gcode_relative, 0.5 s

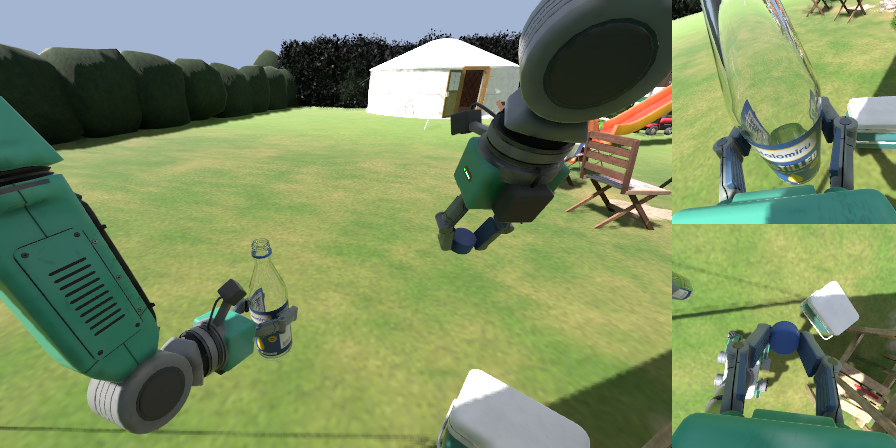R 435 -163 390, 41 0 -91, 0 -100 0, 31. L 498 110 214, 84 -46 -30, -48 -88 0, 64. Base. Head 0 27. Camera 136 0 567, 89 0 -46, 0 -100 0

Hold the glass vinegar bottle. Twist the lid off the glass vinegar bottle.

T1 G91 G1 X0.0 Y0.0 Z0.0 A0.0 B0.0 C0.0 S21.4
T2 G91 G1 X-0.1 Y0.3 Z0.0 A0.0 B0.0 C0.0 S54.0
M100 (base) 135.8 26.5 -3.7
